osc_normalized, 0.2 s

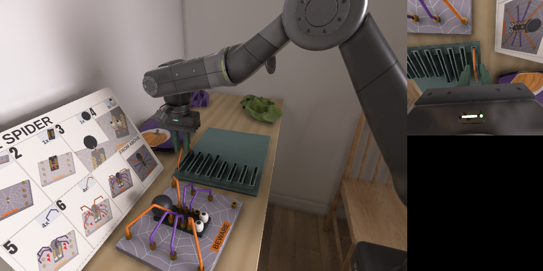R 662 -197 82, 0 -1 -100, 100 -1 0, 22. Base. Camera 392 351 459, 30 -82 -48, -94 -33 -2

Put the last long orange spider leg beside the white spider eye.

[0.003, 0.001, -0.013, 0.000, 0.000, 0.000, 0.60, 0.000, 0.000, 0.000]
